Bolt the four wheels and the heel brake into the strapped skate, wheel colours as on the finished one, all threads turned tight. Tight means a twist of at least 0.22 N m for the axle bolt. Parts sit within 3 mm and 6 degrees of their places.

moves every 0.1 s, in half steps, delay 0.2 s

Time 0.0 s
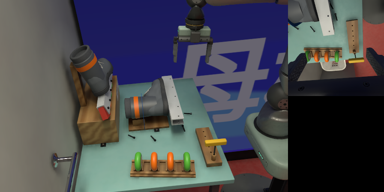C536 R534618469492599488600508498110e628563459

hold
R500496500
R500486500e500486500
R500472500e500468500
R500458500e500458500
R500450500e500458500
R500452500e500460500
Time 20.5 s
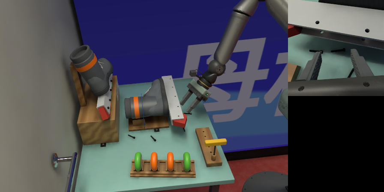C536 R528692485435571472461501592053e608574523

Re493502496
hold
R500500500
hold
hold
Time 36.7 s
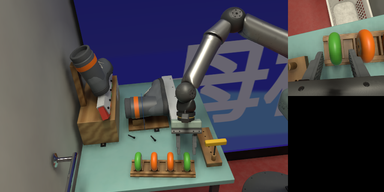C536 R524689416497587450400500507046e579594503

hold
hold
hold
R500498500500500500460
R500500500500500500460
R500500500500500500472
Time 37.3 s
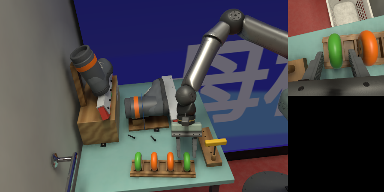C536 R524690415496587450400500508028e579594503

hold
R500496500
R500478500
R500456503
R506436521499498507500
R509426542496498517500
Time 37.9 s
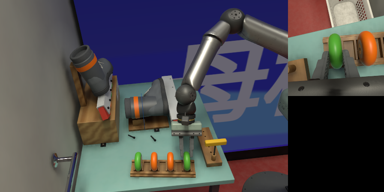C536 R524687415496587450400500508024e581591503

R510426559493498533500
R511432570492498546500
R515446581494500550500
R516460588495500551500
R517472594498500551500
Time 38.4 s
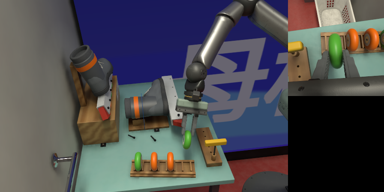C536 R527668430473580446404472507024e602575518

R520482596500502552500
R520488596502504552500
R520490596504504551500
R519494598505506552500
R520502599505508552500
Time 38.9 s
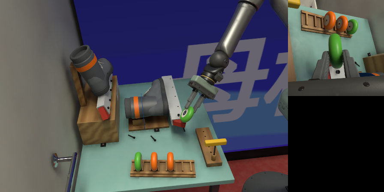C536 R532662456437557447430429508024e623564525

R520512596508510552500
R520522596509514550500e521574571
R516538588511516549500e517602581
R516552577512516547500e511628579
R513562564510514540500
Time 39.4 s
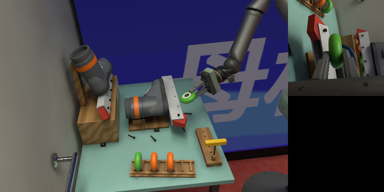C536 R538665483412523458472404506024e630579540

R512562553506512529500
R498548536505506515500
R486530522503502505500
R487514510
hold
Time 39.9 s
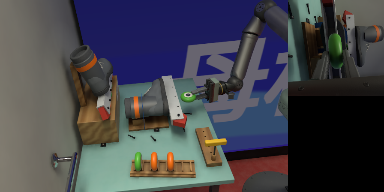C536 R540680498405500468500400500024e631604551

hold
hold
hold
hold
R489500498499500502500
R476502498497500503500
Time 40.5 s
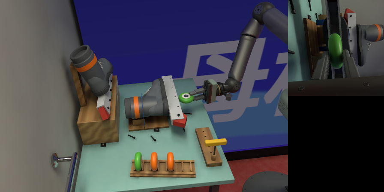C536 R539681499405500468500400500024e630604551

R470502498
R470500501
R470500498
R469500497
R472500499
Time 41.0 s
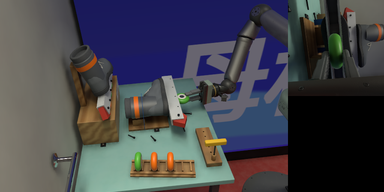C536 R532681498405499468501400501024e625607549

R476500500e493508499
R486500498e497506500
hold
hold
hold
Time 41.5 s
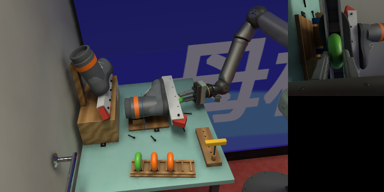C536 R526681498405499468501400501024e623608549

R500500500500500500512
hold
hold
hold
R511500502
R530500502
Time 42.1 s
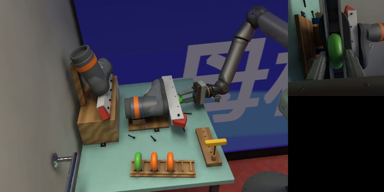C536 R526681498405499468501400501036e623608549

R543496503
R551492502
R540470500495502496500
R511434496488506490500
R487412494479510482500e522404474
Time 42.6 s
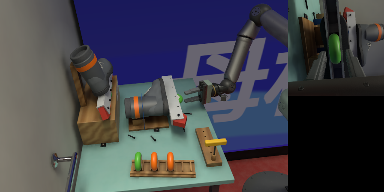C536 R536680498405499468500400501036e629603550

R477406493470516474500e523390461
R472408489464520471500e516386448
R463412481462522470500e506388431
R450426473460526470500
R436444461460528473500
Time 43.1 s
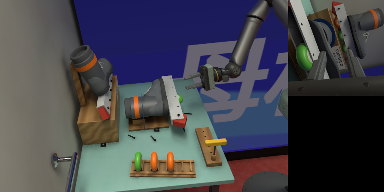C536 R531656496403513480481406528036e634573537

R427464453461530475500
R422480449461532477500e433462424
R418492445461534477500e425478428
R418502445461536477500e422488425
R419506446463538481500e423498423
